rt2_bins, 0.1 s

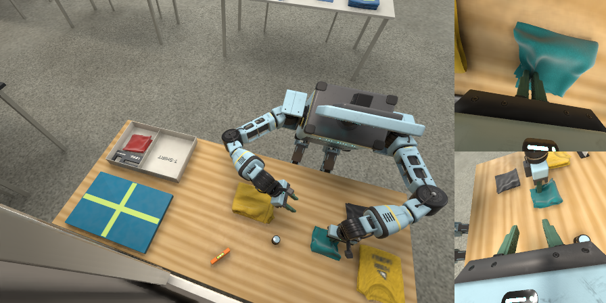R 523 -136 155, 2 75 -66, 100 -2 1, 49. L 579 88 18, -1 0 -100, -2 -100 0, 7. Base. Camera 939 -294 1136, -51 -18 -84, -31 95 -2

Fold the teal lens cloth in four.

0 128 128 128 128 128 128 142 129 128 134 128 128 128 237 128 128 128
